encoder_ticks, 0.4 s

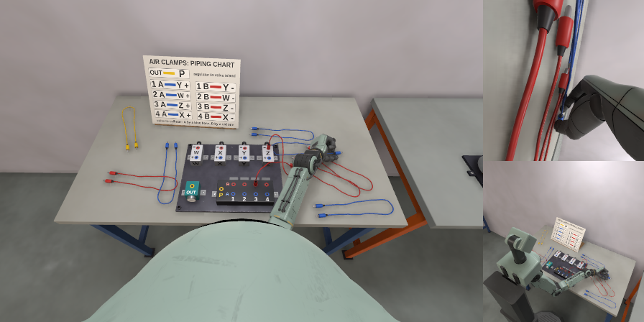R joints 27 16 79 -29 -33 -38, 661 -401 14, 9 -86 -50, 100 9 2, 10, tips 19 35 149, 21 77 150, 8 52 90, -13 48 79. Torso joints 674. Base. Head 0 56. Camera 101 0 782, 56 0 -83, 0 -100 0
2356,2234,2949,1717,1677,1617,10,19,35,149,21,77,150,8,52,90,-13,48,79,674,0,0,2048,2049,2685

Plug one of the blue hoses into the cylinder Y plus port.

2370,2251,2918,1733,1696,1601,10,19,35,149,20,76,150,8,52,90,-13,48,79,673,0,0,2048,2049,2685
